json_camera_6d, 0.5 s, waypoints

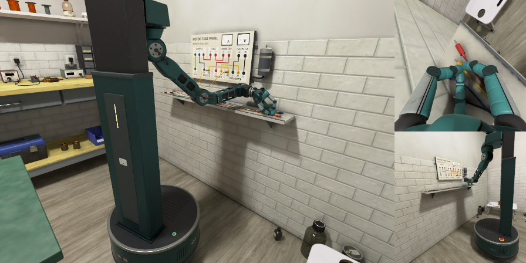R 430 -108 1132, 59 78 -19, -52 55 65, 1, tips 0 -2 147, 11 6 151, -11 6 152. Base. Camera 1133, 1 -93 -37
{"arm": {"position": [0.430, -0.108, 1.132], "rotation": [-0.615, 0.287, -0.734, -0.518, 0.555, 0.651], "gripper": 0.001, "thumb": [0.000, -0.002, 0.147], "index": [0.011, 0.006, 0.151], "middle": [-0.011, 0.006, 0.152]}, "base": [0.000, 0.000, 0.000]}

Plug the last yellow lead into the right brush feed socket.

{"arm": {"position": [0.431, -0.106, 1.133], "rotation": [-0.615, 0.286, -0.735, -0.520, 0.553, 0.651], "gripper": 0.003, "thumb": [0.000, 0.004, 0.144], "index": [-0.010, -0.006, 0.138], "middle": [0.011, -0.006, 0.138]}, "base": [0.000, 0.000, 0.000]}
